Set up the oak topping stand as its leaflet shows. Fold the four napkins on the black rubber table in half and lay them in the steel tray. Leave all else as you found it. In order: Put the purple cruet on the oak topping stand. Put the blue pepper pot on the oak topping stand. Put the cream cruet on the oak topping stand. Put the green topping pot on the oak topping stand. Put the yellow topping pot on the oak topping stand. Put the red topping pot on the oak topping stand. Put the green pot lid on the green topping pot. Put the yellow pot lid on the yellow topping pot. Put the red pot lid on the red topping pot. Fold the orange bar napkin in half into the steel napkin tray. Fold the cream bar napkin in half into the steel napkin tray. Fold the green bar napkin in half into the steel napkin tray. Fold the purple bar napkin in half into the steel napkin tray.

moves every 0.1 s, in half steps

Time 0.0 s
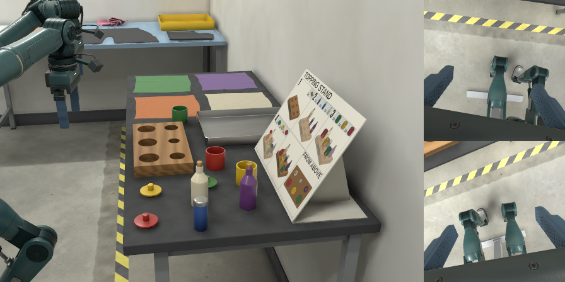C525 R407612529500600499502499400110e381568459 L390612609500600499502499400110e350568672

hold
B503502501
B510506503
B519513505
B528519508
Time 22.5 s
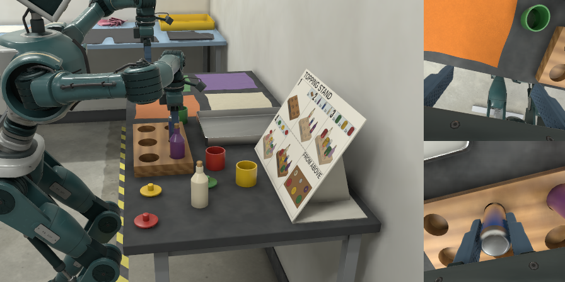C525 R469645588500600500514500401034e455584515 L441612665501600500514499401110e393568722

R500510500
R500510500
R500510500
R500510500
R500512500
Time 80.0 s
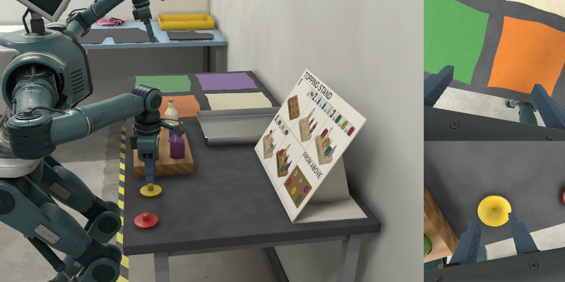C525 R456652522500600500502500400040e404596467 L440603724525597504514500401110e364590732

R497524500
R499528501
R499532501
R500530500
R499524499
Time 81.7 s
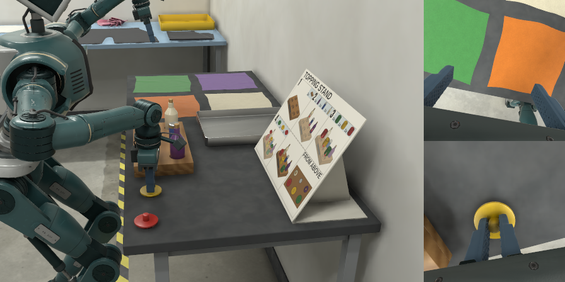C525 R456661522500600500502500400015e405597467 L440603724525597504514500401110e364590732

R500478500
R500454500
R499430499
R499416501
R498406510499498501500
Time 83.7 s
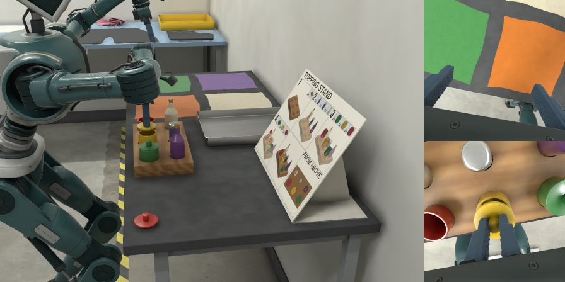C525 R448640586500600499514499401015e453582511 L440603724525597504514500401110e364590732

R500518500
hold
R500500500
hold
R500500500
R501502499
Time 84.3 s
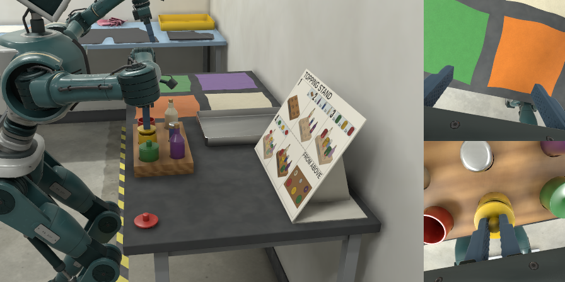C525 R448642586500600500514500401015e454584511 L440603724525597504514500401110e364590732

R501504499
R501504501
R500504500
R500506500
R500508500
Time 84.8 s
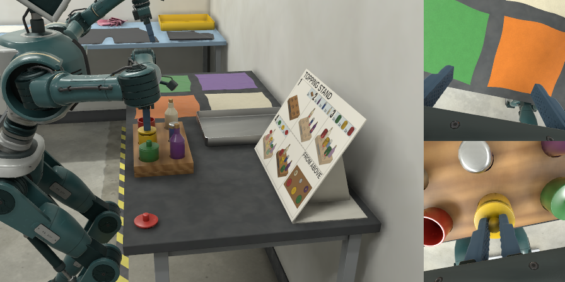C525 R448643586500600500514500401015e454585511 L440603724525597504514500401110e364590732

R500510500
R500510500
R500510500
R500510500
R500500500
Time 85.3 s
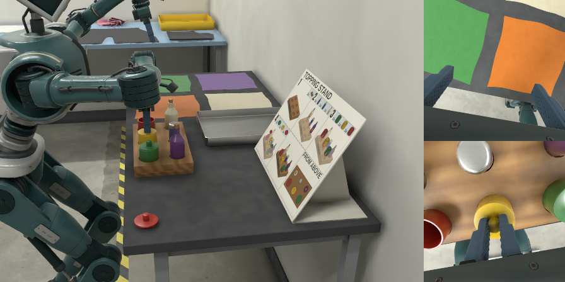C525 R448645586501600500514500401015e454586511 L440603724525597504514500401110e364590732

hold
hold
hold
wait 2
R500500500500500500525
hold
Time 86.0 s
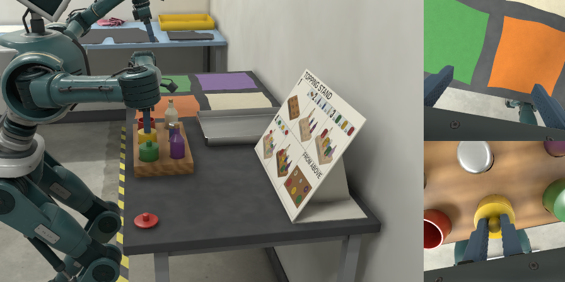C525 R448645586501600500514500401023e454586511 L440603724525597504514500401110e364590732

hold
hold
hold
hold
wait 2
R501478499
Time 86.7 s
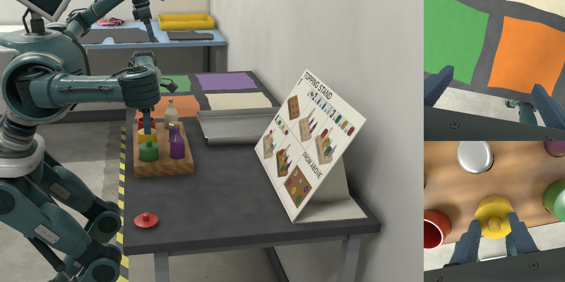C525 R448645586500600500514500401040e454586511 L440603724525597504514500401110e364590732

R500456494
R504444475
R505450449
R510468423
R513488404
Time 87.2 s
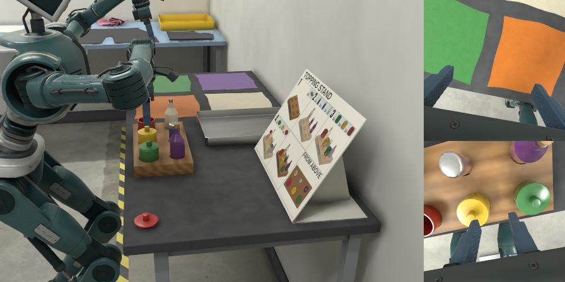C525 R450633573501600500514500401040e448582500 L440603724525597504514500401110e364590732

R513498396e429516405
R513502396499502501500e422514412
R513502396499508501500
R513500396500514500500
R513502396500516500500
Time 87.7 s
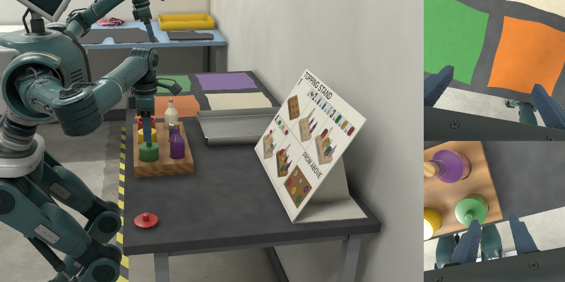C525 R453633544500600500507500400040e426588477 L440603724525597504514500401110e364590732

R512506397499518499500
R510510396497518500500
R509512394500516500500
R509512394500516500500
R509512397499516499500
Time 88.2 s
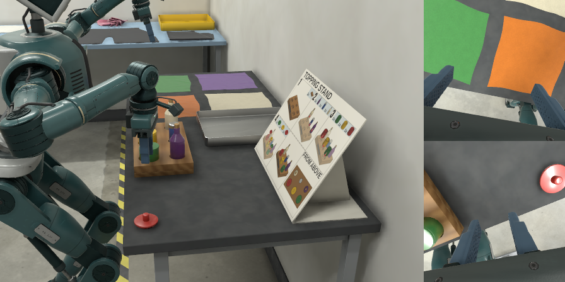C525 R455636516500600500492500400040e402594466 L440603724525597504514500401110e364590732

R509510397497516500500
R509512397499518501500
R510516396500518500500
R509522400499516499500e458512498
R506538429e472512502
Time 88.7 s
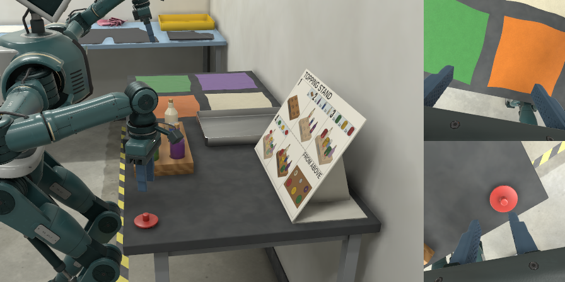C525 R457641489500600500477500403040e388597464 L440603724525597504514500401110e364590732

R505554461
R504550483
R500538494
R500518500
hold
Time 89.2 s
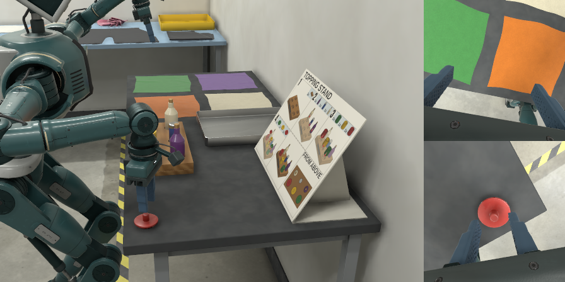C525 R457650485500600499477499403040e385598464 L440603724525597504514500401110e364590732

hold
R500506503
R497514503
R494524503503502500500
R494530503
R496532504
